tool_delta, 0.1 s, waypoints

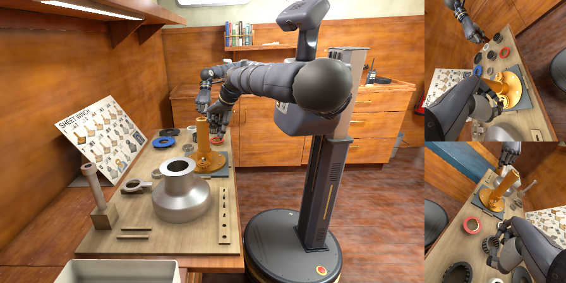R -44 376 1101, 0 100 0, -21 0 -98, 11, tips 18 28 107, 18 65 108, 6 43 74, -10 40 66, -21 39 60. L 15 323 740, -17 97 -19, 32 -13 -94, 3, tips 15 -32 125, 16 -57 126, 7 -44 69, -10 -41 62, -22 -40 55. Base. Camera 510, -2 43 90, 100 4 0

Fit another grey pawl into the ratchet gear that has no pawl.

R500500500499501500501t500500501i500500500m500500500l500500500 L509448473490495477497t501495499i501506498m500500500r500501500l500500500 B500500500
